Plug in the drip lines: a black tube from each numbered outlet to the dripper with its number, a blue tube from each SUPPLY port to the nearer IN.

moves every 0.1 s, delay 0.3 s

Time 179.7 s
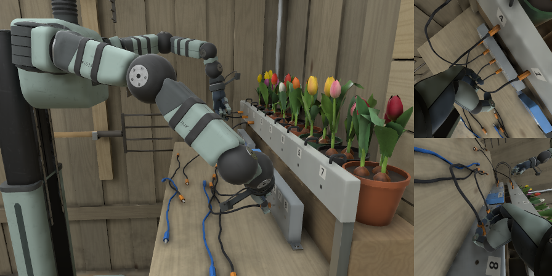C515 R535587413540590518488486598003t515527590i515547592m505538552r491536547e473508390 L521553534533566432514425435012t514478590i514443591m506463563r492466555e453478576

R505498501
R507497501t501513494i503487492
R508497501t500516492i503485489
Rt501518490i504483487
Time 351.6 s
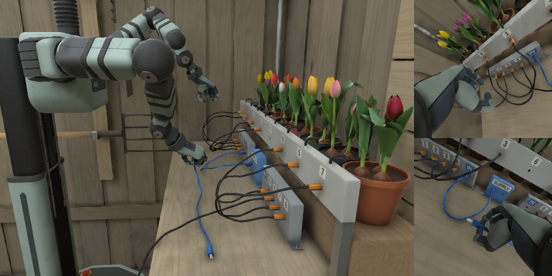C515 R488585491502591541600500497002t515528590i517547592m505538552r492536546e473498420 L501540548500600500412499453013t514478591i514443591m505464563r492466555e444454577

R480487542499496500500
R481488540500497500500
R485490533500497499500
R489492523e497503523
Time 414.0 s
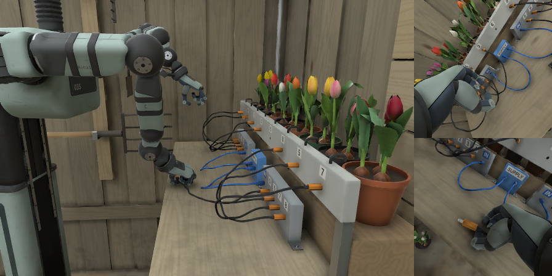C515 R479600478493591540598500517008t514524589i515552589m505537560r492534553e465495419 L488539520500600501401500511013t514478591i514443592m505463563r492466556e435470578

hold
hold
R501499500t500499500i500501500
R504498500t500498500i500502500
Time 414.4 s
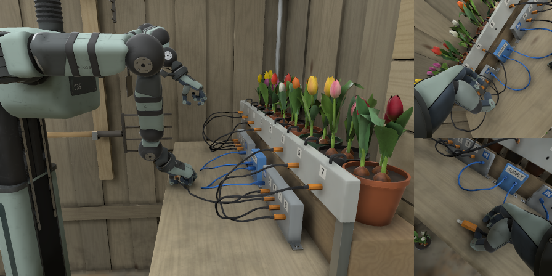C515 R479599478493591540598500517015t514520590i514559591m505537562r492534555e465495419 L488539520500600501401500511013t514478591i514443592m505463563r492466556e435470578

R505497500t499495500i499505500
R504496500t498492500i499508500
R502496500t499490502i499510502
R500496499
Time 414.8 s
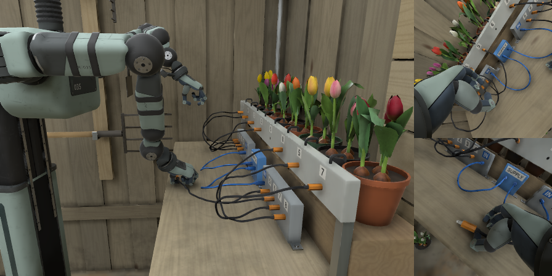C515 R480599479493591540598500518017t514518591i514560591m505537562r492534555e465495419 L488539520500600501401500511013t514478591i514443592m505463563r492466556e435470578

Rt500495502
hold
Rt500499500
hold
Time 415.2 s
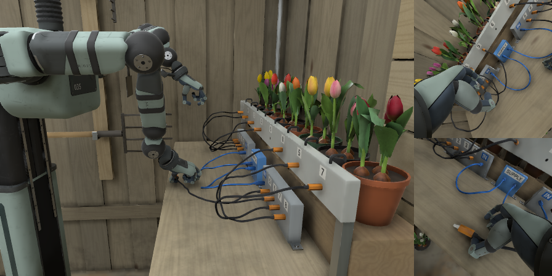C515 R481598479493591540598500517033t513508592i513571593m505537562r492534555e465493419 L488539520500600501401500511013t514478591i514443592m505463563r492466556e435470578

hold
hold
hold
hold
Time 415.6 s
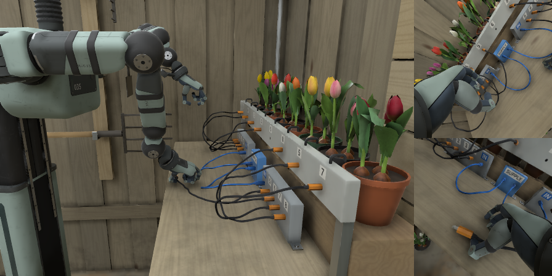C515 R481598479493591540598500517034t513507593i513571593m505537562r492534555e465493418 L488539520500600501401500511013t514478591i514443592m505463563r492466556e435470578

R499500499
hold
hold
R499499499
R501499499t500497504i500503504
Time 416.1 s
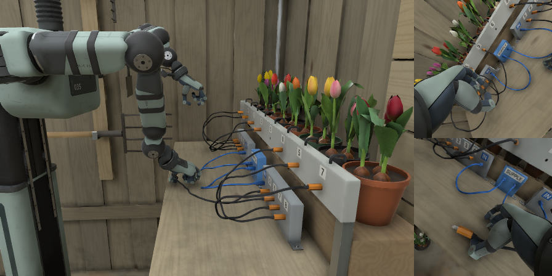C515 R481598479493591540598500517034t513507593i513571593m505537562r492534555e465493418 L488539520500600501401500511013t514478591i514443592m505463563r492466556e435470578

R505499500t500494508i500507508
R508498501t500491510i500509510
R508499501t499490508i500509507
R506502501t500491504i500504504
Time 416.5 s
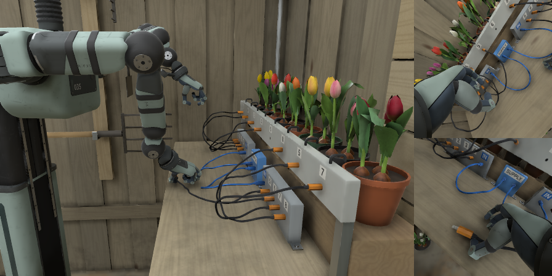C515 R481598479493591540598500517036t513506594i513572595m505537562r492534555e465493418 L488539520500600501401500511013t514478591i514443592m505463563r492466556e435470578

R505503501t501496501i500504501
R504502501t499499500
R505501501
R505500500
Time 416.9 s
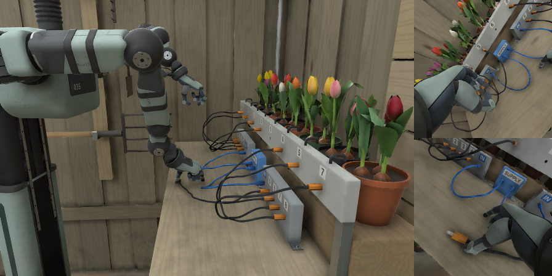C515 R485597479492591540598501517054t514494605i512585605m505537562r492534555e465492418 L488539520500600501401500511013t514478591i514443592m505463563r492466556e435470578

R504500500t499502500i500503499
R502500500
R501500500t498502500i500503499
R501499499i500503499
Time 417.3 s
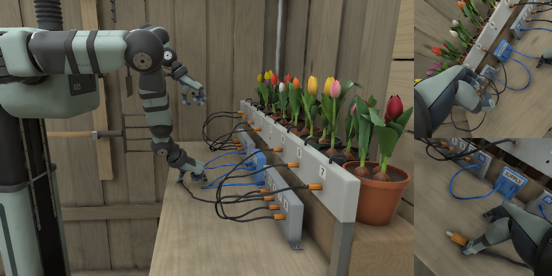C515 R487597480493591540598500517056t514492604i513584605m505537562r492534555e465493419 L488539520500600501401500511013t514478591i514443592m505463563r492466556e435470578

Rt498503501
R500500499t498504501
Ri499500500
Ri500499500
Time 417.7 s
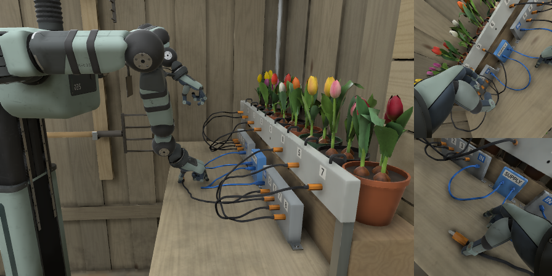C515 R488597480493591540598500517057t513492604i513586605m505537562r492534555e465493419 L488539520500600501401500511013t514478591i514443592m505463563r492466556e435470578

Rt499506501i500498500
R496500500t499507499i500495501
R492500501t500510494i500493497
R490500502t500513489i500491492
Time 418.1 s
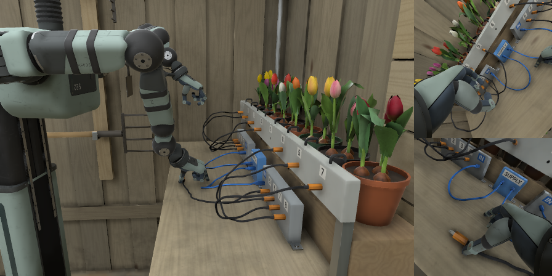C515 R489597480492591540598501517056t513493604i512586605m505537562r492534555e465492419 L488539520500600501401500511013t514478591i514443592m505463563r492466556e435470578

R489500502t500513488i500490488
R491499501t500510492i500491490
R494499500t501510496i501491494
R495499500t501510499i501491498
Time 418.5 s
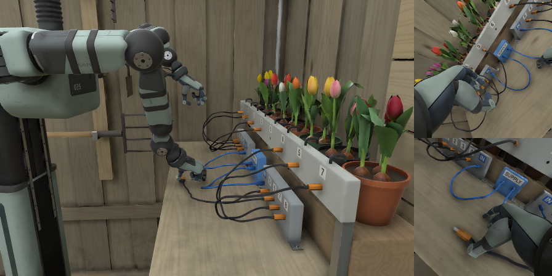C515 R486597480493591540598500517041t513503599i513577602m505537562r492534555e465492419 L488539520500600501401500511013t514478591i514443592m505463563r492466556e435470578

R496499500t501505499i501493499
R496500500i500495500
R496500500i501495500
R495500500i500497500
